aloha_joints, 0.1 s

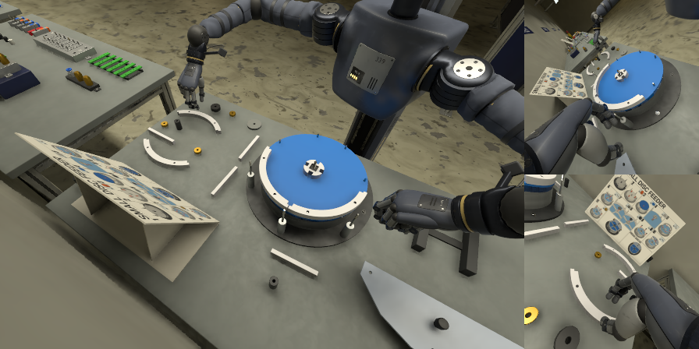R joints 75 80 -79 97 99 -52 -19, 525 -410 75, -1 1 -100, 86 52 0, 31, tips 15 24 124, 23 70 125, 7 70 125, -10 40 66, -21 39 59. L joints 68 80 -53 103 119 -82 -51, 441 350 173, 0 0 -100, -26 97 0, 32, tips 15 -23 124, 24 -70 125, 6 -70 125, -10 -40 66, -22 -40 59. Torso joints 603. Base. Camera 812 346 641, -38 -47 -80, -79 61 1
[1.179, 1.393, -0.925, 1.794, 2.074, -1.437, -0.897, 0.33, 0.015, -0.023, 0.124, 0.024, -0.070, 0.125, 0.006, -0.070, 0.125, -0.010, -0.040, 0.066, -0.022, -0.040, 0.059, 1.311, 1.405, -1.374, 1.699, 1.720, -0.901, -0.323, 0.33, 0.015, 0.024, 0.124, 0.023, 0.070, 0.125, 0.007, 0.070, 0.125, -0.010, 0.040, 0.066, -0.021, 0.039, 0.059, 0.603, 0.000, 0.000, 0.000]

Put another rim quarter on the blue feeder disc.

[1.179, 1.393, -0.925, 1.793, 2.073, -1.437, -0.898, 0.33, 0.015, -0.024, 0.124, 0.024, -0.069, 0.125, 0.006, -0.070, 0.124, -0.010, -0.040, 0.066, -0.022, -0.040, 0.059, 1.282, 1.410, -1.392, 1.721, 1.649, -0.842, -0.220, 0.33, 0.015, 0.024, 0.124, 0.023, 0.070, 0.125, 0.007, 0.070, 0.125, -0.010, 0.040, 0.065, -0.021, 0.039, 0.059, 0.603, 0.000, 0.000, 0.000]
